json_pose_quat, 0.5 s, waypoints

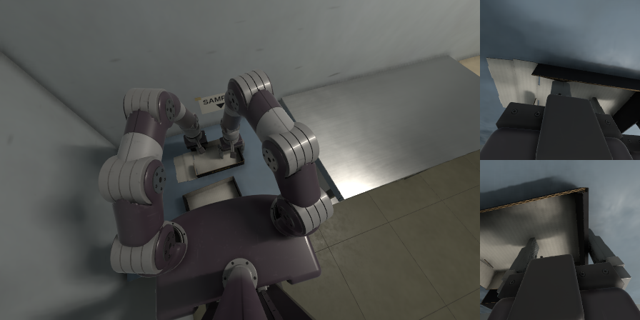R 433 -74 13, 0 2 -100, 9 -100 -2, 94. L 477 77 23, 0 0 -100, 8 -100 0, 0. Base. Camera 2 -15 771, 45 -11 -89, -23 -97 0
{"right": {"position": [0.433, -0.074, 0.013], "rotation": [0.008, -0.999, -0.043, 0.000], "gripper": 0.094}, "left": {"position": [0.477, 0.077, 0.023], "rotation": [0.001, 0.999, 0.040, 0.000], "gripper": 0.000}, "base": [0.000, 0.000, 0.000]}

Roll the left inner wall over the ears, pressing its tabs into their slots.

{"right": {"position": [0.432, -0.074, 0.004], "rotation": [0.012, -0.999, -0.043, 0.003]}, "left": {"position": [0.446, 0.122, 0.025], "rotation": [0.002, 0.999, 0.040, -0.001]}}
